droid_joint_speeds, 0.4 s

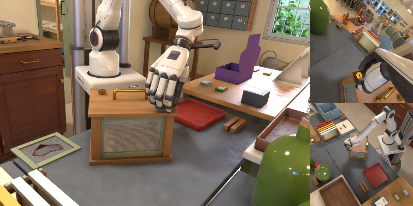R joints -18 15 110 -62 65 84, 609 49 948, -3 0 -100, 53 -85 -2, 42, tips 21 34 177, 29 98 178, 5 98 178, -18 99 172, -39 101 155. Torso joints 496. Base. Camera 1278 -424 1282, -79 48 -38, 49 87 8

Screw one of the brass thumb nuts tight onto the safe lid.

[0.32, -0.35, 0.44, 0.50, -1.35, -1.16, 0.69, 0.000, 0.000, 0.000, 0.000, 0.000, 0.000, 0.000, 0.000, 0.000, 0.000, 0.000, 0.000, 0.000, 0.000, 0.000, 0.000, 0.000, 0.000, 0.000]
